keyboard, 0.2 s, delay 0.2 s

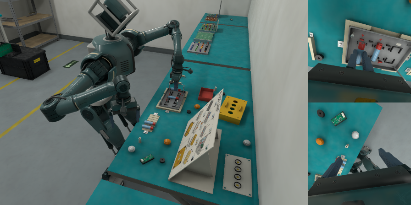R -126 673 798, 1 100 0, -94 1 -34, 110. L 161 770 1276, 0 100 -1, -32 -1 -95, 17. Base. Camera 826, 1 57 82, 100 -2 0

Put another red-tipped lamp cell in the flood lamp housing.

L> x17
